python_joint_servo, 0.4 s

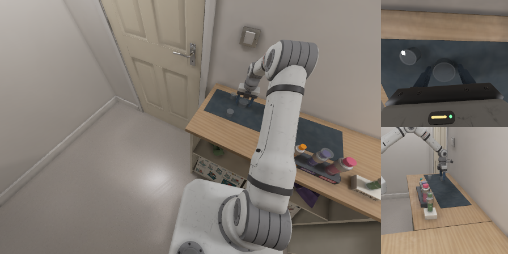R joints 0 52 82 0 46 8, 692 -5 886, 0 0 -100, -15 -99 0, 66. Torso joints 549. Base. Camera -7 166 1569, 55 12 -83, 22 -98 0
arm.servo_j([0.007, 0.903, 1.427, -0.001, 0.809, 0.141])
arm.gripper.move(0.066)
torso.move(0.549)
base.move(0.000, 0.000, 0.000)

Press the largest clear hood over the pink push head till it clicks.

arm.servo_j([0.007, 0.914, 1.424, -0.001, 0.802, 0.142])
arm.gripper.move(0.040)
base.move(0.000, 0.000, -0.001)
